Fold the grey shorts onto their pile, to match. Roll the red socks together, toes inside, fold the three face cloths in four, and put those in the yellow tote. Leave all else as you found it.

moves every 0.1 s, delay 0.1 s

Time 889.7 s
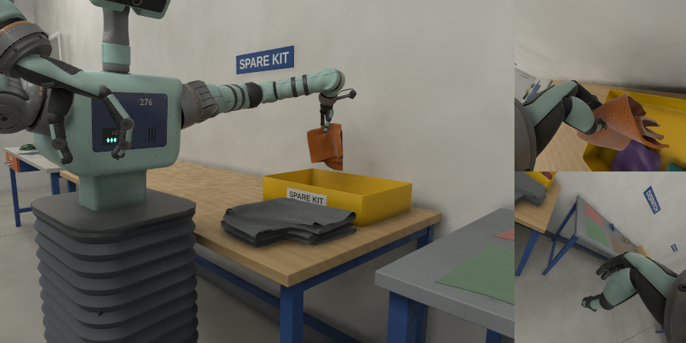C509 R451507358509600501599491513047t513510605i518569605m504569605e356448373 L564513604505600499515498401000t501474603i517466602m503458607e491481587

L495497499501512500500
L496497500502513500500
L495497500502513501500
L495497500501512501500
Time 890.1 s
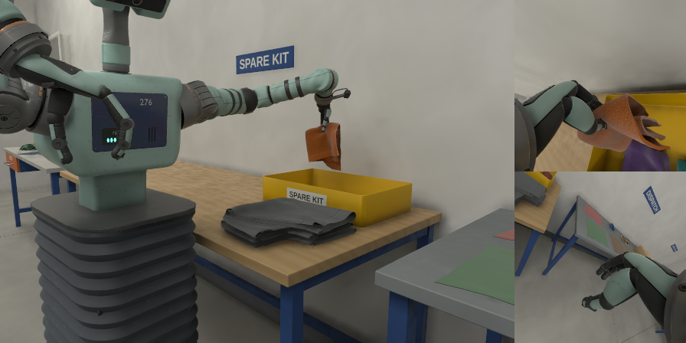C509 R451507358509600501599491513047t513510605i518569605m504569605e356448373 L563512603505600501493501400000t501474603i517465603m503458607e487486590

L495497500501512500500
L495497501501512500500
L496497501501512500500
L496497501501512500500
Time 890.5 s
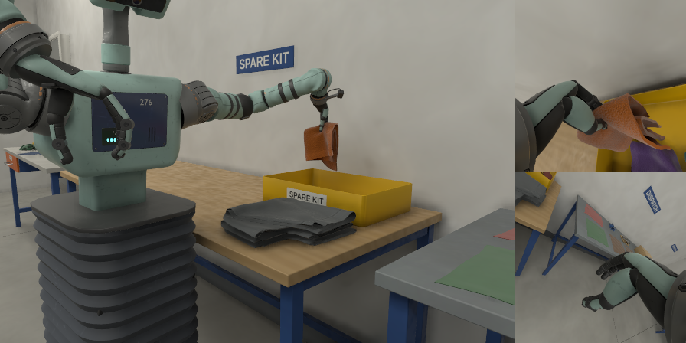C509 R451507358509600501599491513047t513510605i518569605m504569605e356448373 L561512604504600501475502403000t502474603i517465603m503458607e483491592

L496497501501513501500
L496497501502513501500e494515501
L496498501502512500500
L497499501501512500500
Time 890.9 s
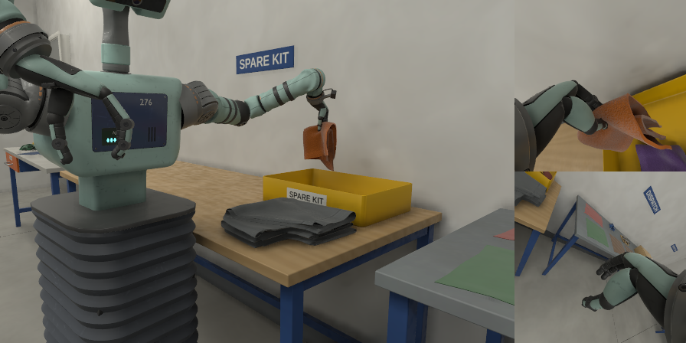C509 R451507358509600501599491513047t513510605i518569605m504569605e356448373 L560511604504600503457505410000t502474603i517465603m503458607e480497592

L497498502502512500500
L497498502502512500500
L497498501503512500500
L497498501503512500500
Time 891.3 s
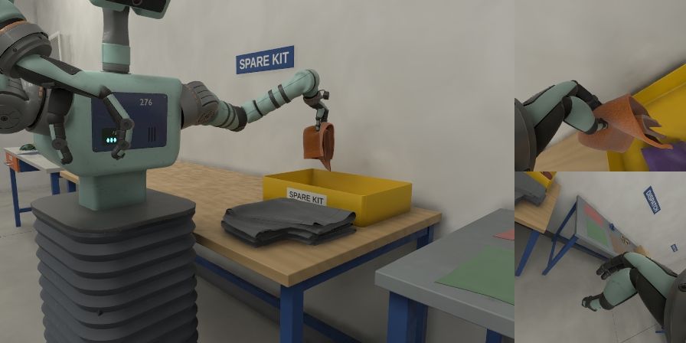C509 R451507358509600501599491513047t513510605i518569605m504569605e356448373 L559512605504600505441507420000t503474603i517464603m503458607e478502593

L497498501502512500500
L497498502502512500500i497518489
L497498502503512500500
L497498501503512500500
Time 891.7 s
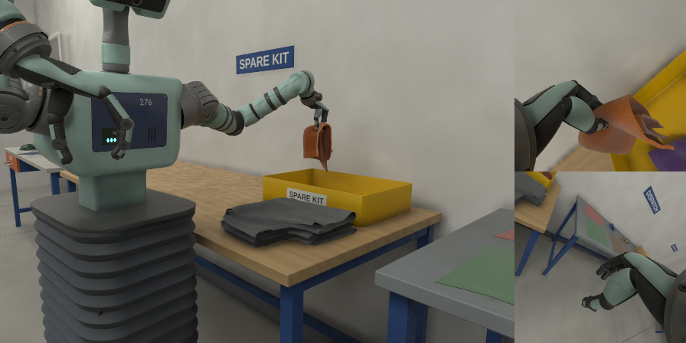C509 R451507358509600501599491513047t513510605i518569605m504569605e356448373 L559512605505600508429509430000t503474603i517464603m503458607e475506593

L497498501502512500500
L497498502502512500500
L497498502503512500500
L497498501503512500500
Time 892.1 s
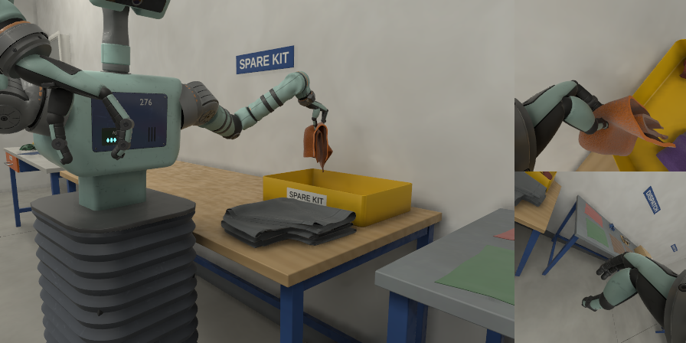C509 R451507358509600501599491513047t513510605i518569605m504569605e356448373 L558511606506599511417512445000t504474603i517464603m503458607e473509592

L497498501502512500500e494502501
L498498501502512500500
L497498501503512501500
L497498501503512501500
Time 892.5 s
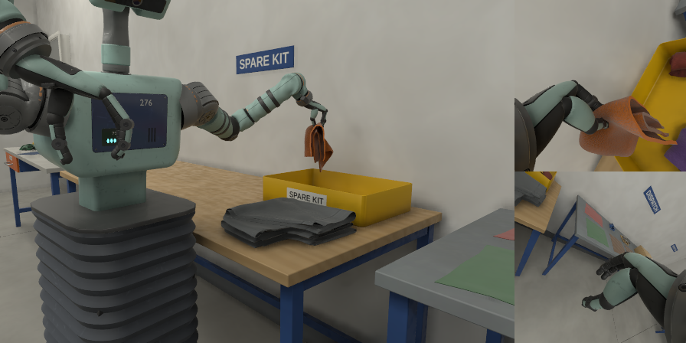C509 R451507358509600501599491513047t513510605i518569605m504569605e356449373 L557511607509599514408513464000t504474604i517464603m503458607e470511592

L498499501503512501500
L499499502504512501500
L499498502504512502500
L499498502504511502500
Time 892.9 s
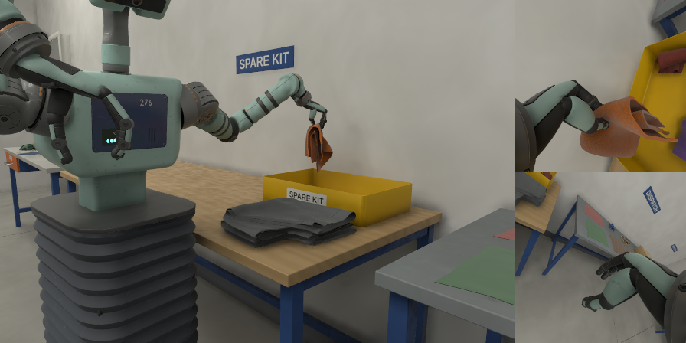C509 R451507358509600501599491513047t513510605i518569605m504569605e356449373 L557512607509598518402513482001t505474604i517464603m503458607e470512592

L499499502505511502500
L500500502505511502500
L500499502505511502500t511465484
L500499503505511502500
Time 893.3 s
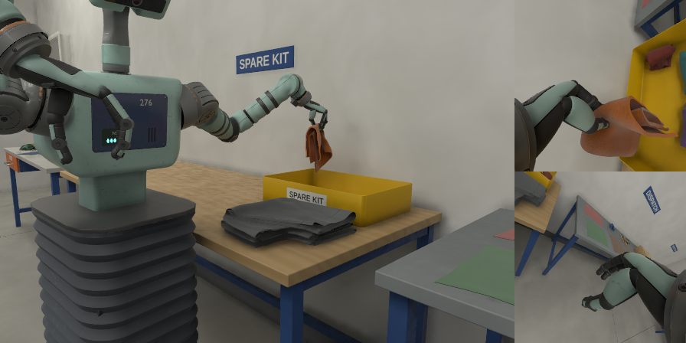C509 R451507358509600501599491513047t513510605i518569605m504569605e356449373 L558512609509597523400510500001t505474604i517464603m503458607e470512592

L501500503504512502500
L501500503504512502500
L501500504505511502500
L501500504505511502500
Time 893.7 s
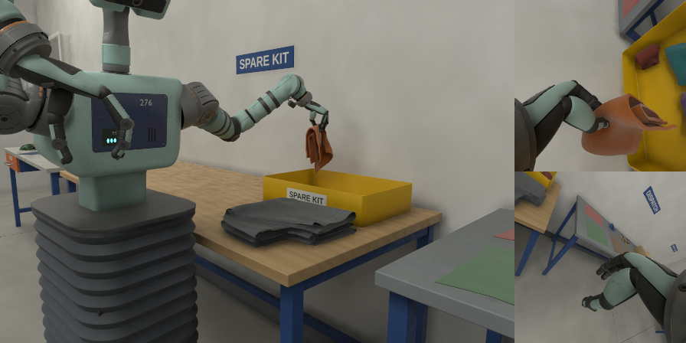C509 R451507358509600501599491513047t513510605i518569605m504569605e356449373 L558513610511596528402506516001t506474604i518463604m503458607e472511592

L501500503505511502500
L501500504505511502500
L501500504504511502500
L501499503504509502500
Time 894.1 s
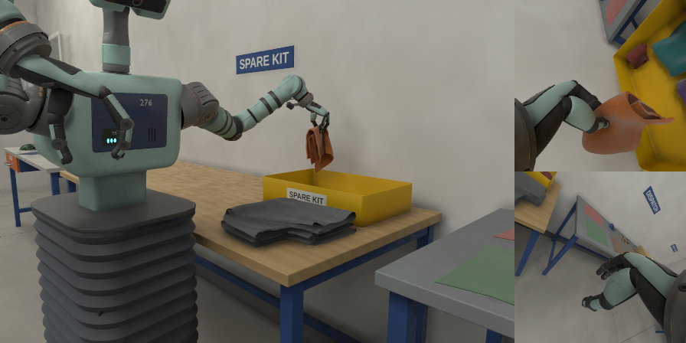C509 R451507358509600501599491513047t513510605i518569605m504569605e356449373 L560514612513593533406501535001t506474604i518463604m503458607e474511592

L501499502503506501500
L500499501501503501500
hold
hold
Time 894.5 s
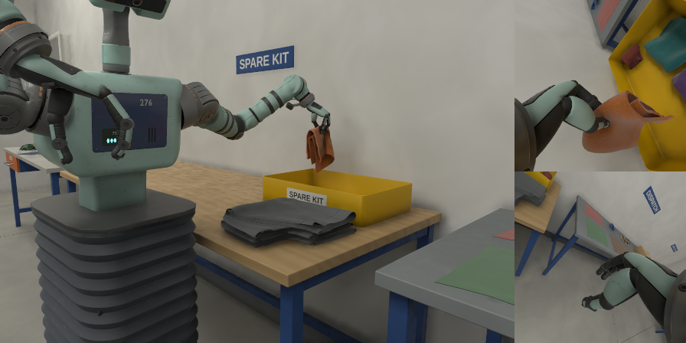C509 R451507359509600501599491513047t513510605i518569605m504569605e356449373 L560514613514593535409498542001t506474604i518463604m503458607e475510592

hold
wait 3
L501497493499502500500
L504496486497504499500
L506496478494505499500e506503497
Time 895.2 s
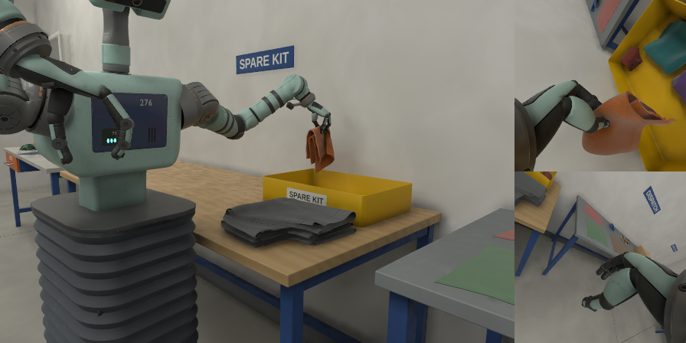C509 R451507359509600501599491513047t513510605i518569605m504569605e356449373 L561514611514593533410498544001t506474604i518463604m503458607e476509592

L508496472492506500500e510502496
L509496470492507500500e508500497
L509496470492508499500e508500497
L508496469492507499500
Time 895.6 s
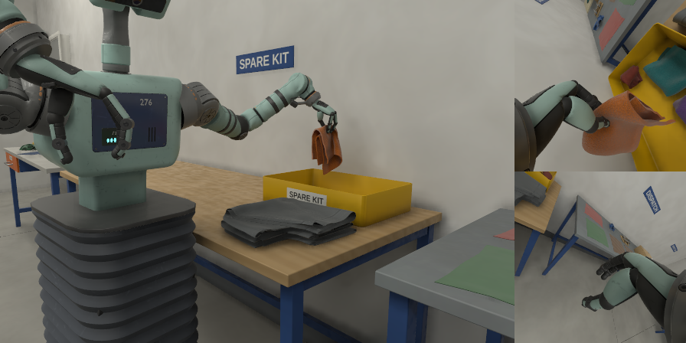C509 R451507358509600501599491513047t513510605i518569605m504569605e356448373 L565513598517596522414504552001t507473604i518462604m503457607e479510590

L507496469492507499500
L506496469491508499500
L506496469491508499500
L506497469492507500500
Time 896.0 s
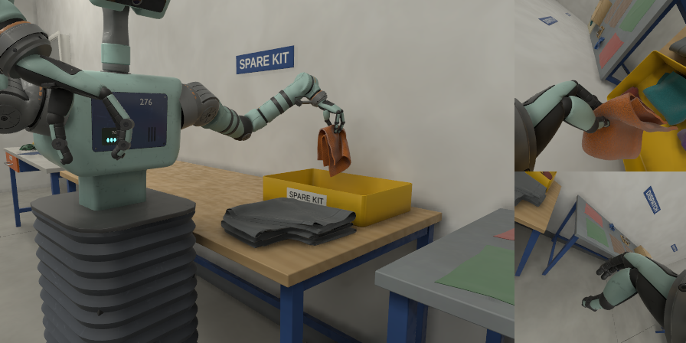C509 R451507358509600501599491513047t513510605i518569605m504569605e356448373 L569512584520598508421512560001t507473604i518462604m503457607e482510589

L506497470492507500500i496521487
L505497469492507499500
L505498469494507499500
L504498468497507500500
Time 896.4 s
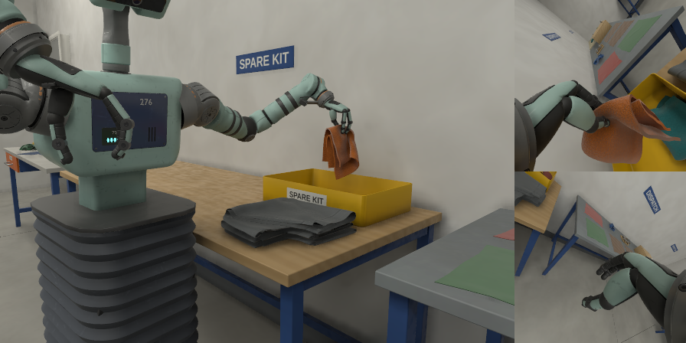C509 R451507358509600501599491513047t513510605i518569605m504569605e356448373 L572512570521598495427519566001t507473604i518462604m503457607e486511587

L503497467499507501500
L503498467500507502500e513500493
L503498468500507501500e514499493
L502497467500507501500
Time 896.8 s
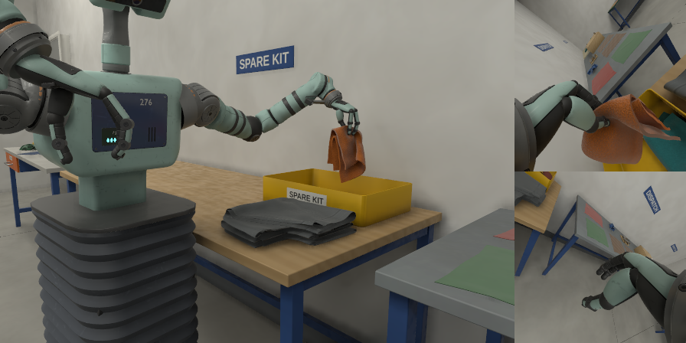C509 R451507358509600501599491513047t513510605i518569605m504569605e356448373 L575512555518598492434518573001t508473604i518461604m503457607e491511585

L501498467500507501500
L501498466500508501500
L501498466500508501500
L501498466500507501500
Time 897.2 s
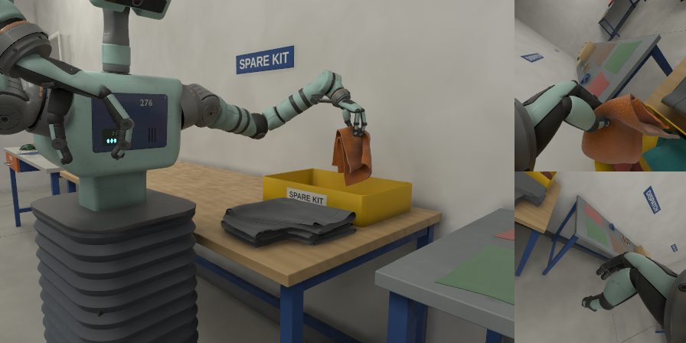C509 R451507358509600501599491513047t513510605i518569605m504569605e356449373 L576512540515599491442516580001t508473604i518461604m503457607e497508582

L500499466500507501500
L499499466500507501500
L498499467500507501500
L498498473500505501500
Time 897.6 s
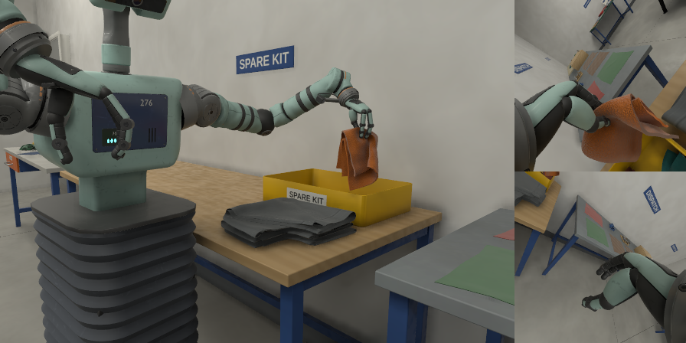C509 R451507358509600501599491513047t513510605i518569605m504569605e356449373 L577513525512599491451514586001t508473604i518461604m503457607e503505579

L499498481500504501500
L499498491t508467483
L498498498
hold
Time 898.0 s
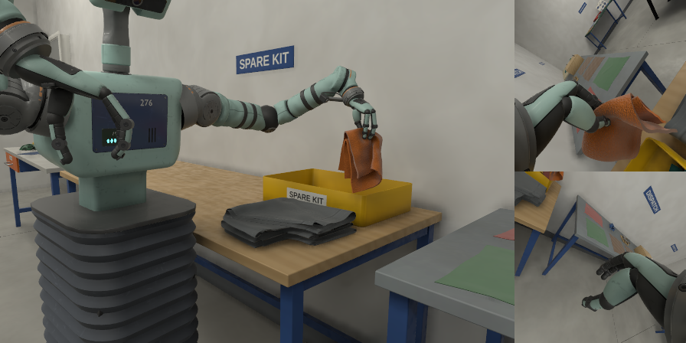C509 R451507358509600501599491513047t513510605i518569605m504569605e356449373 L577513518510599491455513588001t509473604i518461604m503457607e506502576

hold
hold
L499499500
hold
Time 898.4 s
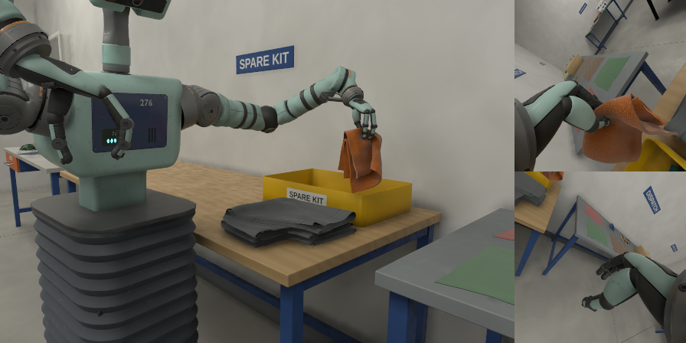C509 R451507358509600501599491513047t513510605i518569605m504569605e356449373 L576513518510599491455513588001t509473604i518461604m503457607e506502576

hold
hold
B499500502
B495500509
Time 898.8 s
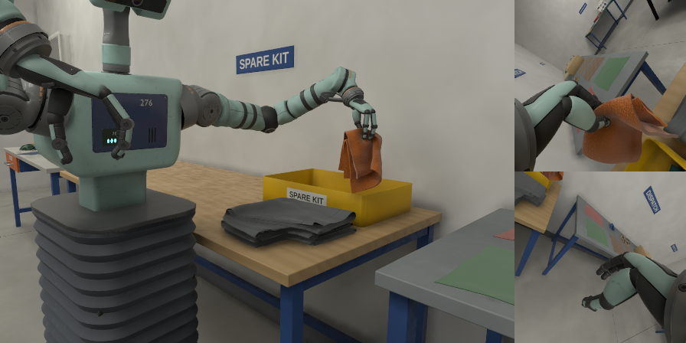C509 R451507358509600501599491513047t513510605i518569605m504569605e356449373 L576513518510599491455513588001t509473604i518461604m503457607e506502576

B490500520
L497497502 B483500532
B477499542
B472499552
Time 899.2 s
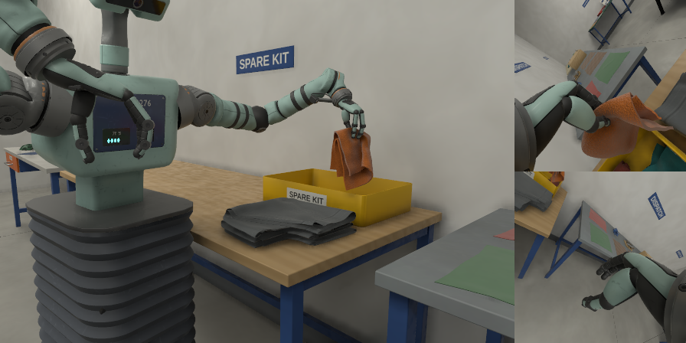C509 R456507365509600502598491520047t513510605i518569605m504569605e359449373 L570513534511599492448513585001t508473604i518461604m503457607e497502585

B468499561
Lt508467484 B464499568
B461498573
B460497576
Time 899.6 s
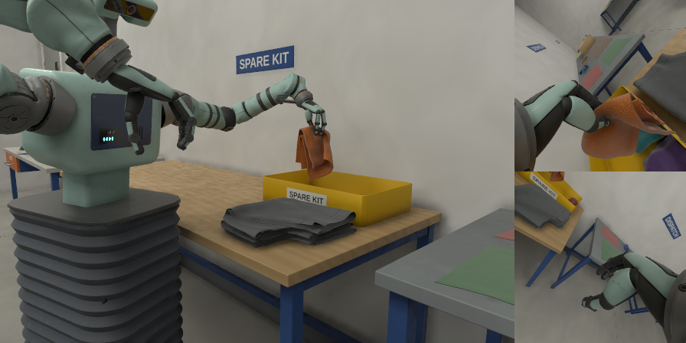C509 R466507386508600503592491538047t513510605i518569605m504569605e369449374 L545513573512599494433513573001t508473604i518461604m503457607e467502608

B460497577
B460498576
B461498573
B463498568
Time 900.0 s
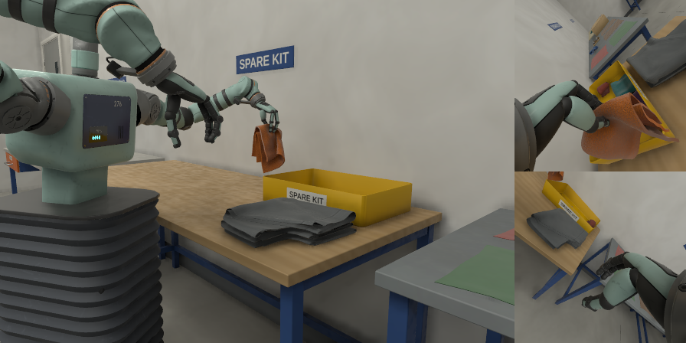C509 R472507412507600505581491558047t513510605i518569605m504569605e381449379 L506513613513599497418513556001t507473604i518462604m503457608e422502628

B467499562
B472499554
B477499544
B482500533
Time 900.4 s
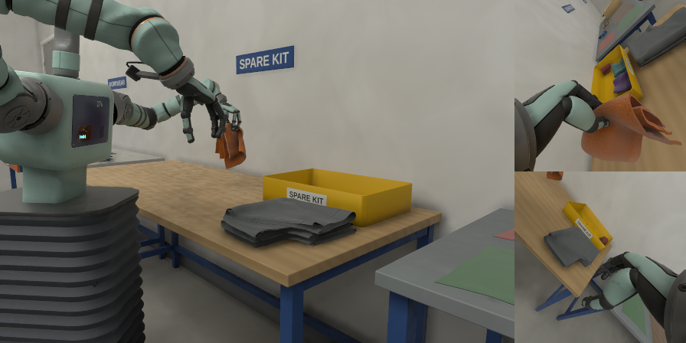C509 R473507434506600506569491572047t513510605i518569605m504569605e390449384 L470513637514599499409513540001t507473604i518462604m503457608e383502637

B488500522
B495500511
B499503507
B500509514
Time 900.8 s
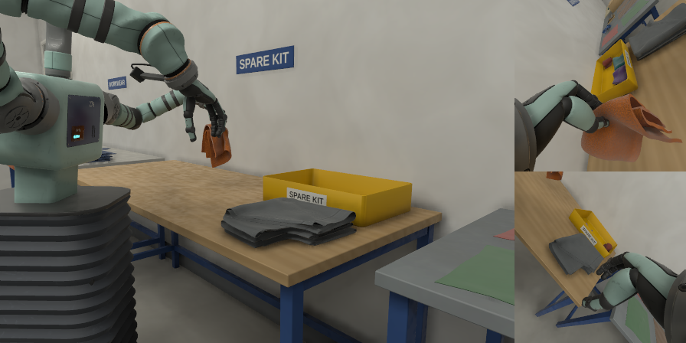C509 R473507441506600507565491576047t513510605i518569605m504569605e393449387 L458513643514599500407513535001t506473604i518462604m503457608e368502639

B499515526
B499522538
B498528548
B497534557
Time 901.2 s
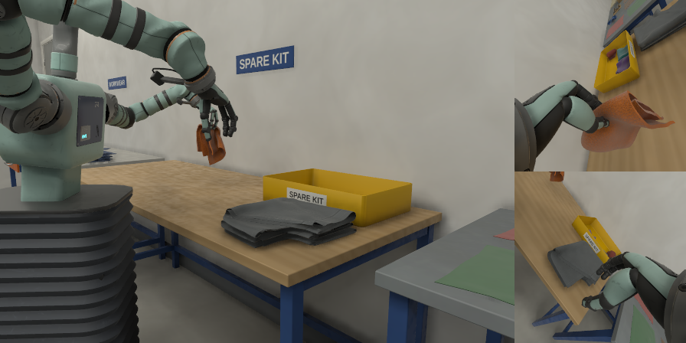C509 R478507458505600508557491581047t513510605i518569605m504569605e402449396 L445512659514599502404513526001t506473604i518462604m503457608e357502645

B497538565
B497541571
B496542575
B495543576
